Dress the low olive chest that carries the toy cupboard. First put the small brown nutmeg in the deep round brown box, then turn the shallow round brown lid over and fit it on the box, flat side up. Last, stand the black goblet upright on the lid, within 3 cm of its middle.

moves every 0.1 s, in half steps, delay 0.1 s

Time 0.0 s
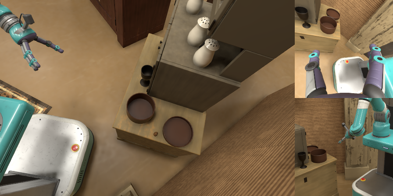C566 R428625337570552452471459413106t500437622i510562623m490562623e387541327

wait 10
R500502500
R500512500e500512500
R500522500e500524500
R500534500e500534498
R500542500e500542500
R500552500e501550504
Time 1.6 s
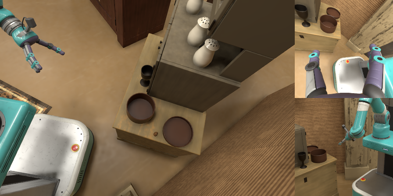C566 R428630337570552452471459413106t500437622i510562623m490562623e387546327

R500556500e501552506
R500552500e501550504
R500548500e500546500
R500544500e500544500
R500540500e500542498
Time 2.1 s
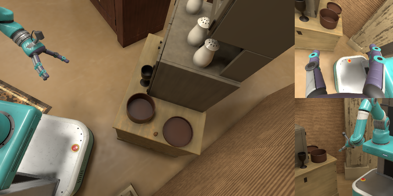C566 R427643337570552452471459413106t500437622i510562623m490562623e387558328

R500542500e500542498
R500544500e500544500
R500542500e500542500
R500542500e500542500
R500542500e500544500
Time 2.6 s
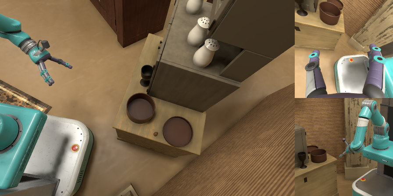C566 R427654337570552452471459413106t500437622i510562623m490562623e387569328

R500544500e500544500
R500544500e500544500
R500544500e500544500
R500544500e500544500
R500542500e500542500
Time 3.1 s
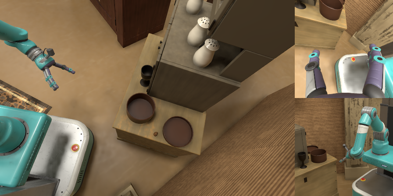C566 R427665337570552452471459413106t500437622i510562623m490562623e387581328

R500540500e500540500
R500536500e499538496
R500526500e501532492
R500512500e501518494
hold
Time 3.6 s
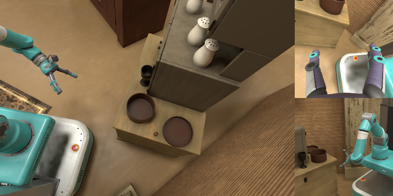C566 R427675337570552452471459413106t500437622i510562623m490562623e387591327

hold
hold
hold
R512498496512514498500t500505500i500495500m500495500
R525492490525530494500t500512500i500488500m500488500
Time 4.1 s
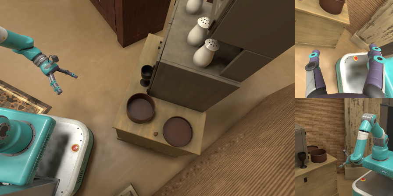C566 R428675337570553451470460413106t500437622i510562623m490562623e387591327

R536488485537544490500
R540486482543550488500t500510499i500490499m500490499
R541486480547556487500t500507500i500490499m500490499
R543484479546558485500t500506500i500489496m500489496
R545484479544560483500t500506500i500488491m500488491
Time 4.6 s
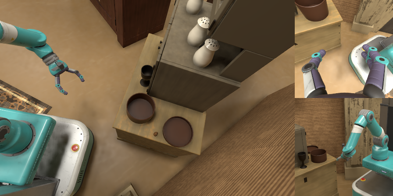C566 R437672332553565446433494426080t500452622i510546623m490546623e395587321

R545484479544560481500t500506498i500487487m500487487
R545484479542562482500t500507494i500490489m500490489
R545484477542562482500t500508491i500497494m500497494
R545484477539564480500t500509489i500498498m500498498
R545486477539566478500t500510493
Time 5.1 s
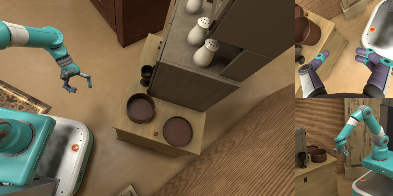C566 R448668326536578449407527476053t500462616i510530610m490530610e403582311

R547490477537566478500t500510500i500494498m500494498
R549490477536566481500t500498501i500499500m500499500
R549494477534568481500t500499497
R549498477531570479500t500499495
R551498474529570479500t500502498i500498499m500498499
